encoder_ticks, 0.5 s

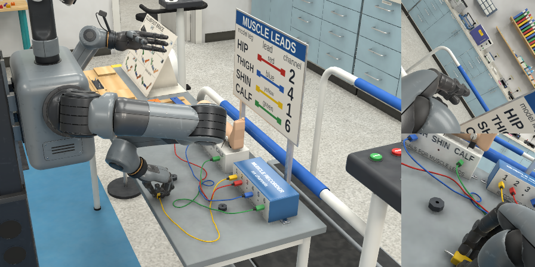R joints 79 38 -107 134 -159 85 -44, 327 -17 18, 7 18 -98, 100 -7 6, 6, tips 17 37 123, 25 60 124, 6 59 124, -13 40 59. L joints -14 24 47 132 -98 63 -111, 441 331 390, 60 -80 -2, -78 -59 21, 96, tips 17 13 122, 29 -106 123, 6 -107 125, -18 -107 121. Torso joints 657. Base. Camera -83 -1361 941, 34 82 -46, 93 -38 0
2950,2483,830,3572,237,3012,1542,6,17,37,123,25,60,124,6,59,124,-13,40,59,1892,2323,2585,3548,935,2766,785,96,17,13,122,29,-106,123,6,-107,125,-18,-107,121,657,0,0,2048

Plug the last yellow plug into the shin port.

2980,2490,839,3595,265,3025,1591,0,23,73,103,23,39,115,6,39,114,-13,41,57,1890,2321,2584,3547,935,2765,781,96,17,13,122,29,-106,124,6,-107,125,-18,-107,121,659,0,0,2048
